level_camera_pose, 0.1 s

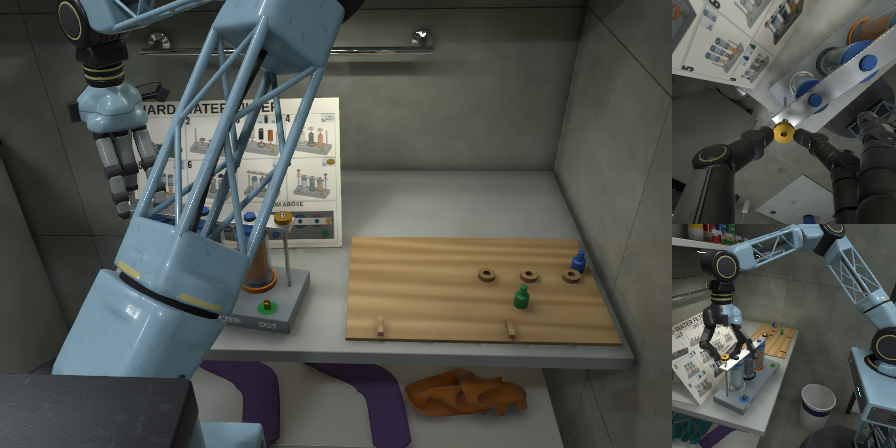R -388 552 930, -7 100 -4, 57 0 -82, 25, tips 0 -26 176, 30 103 173, 0 23 178, -30 94 177. Base. Camera 780, -2 58 82, 100 3 0
R403638482493600496557500418025t500500500i500500500m500500500r500500500 B500500500

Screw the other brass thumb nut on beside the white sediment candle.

R403639482494600496557500418010t500505499i500499500m500492497r500501499
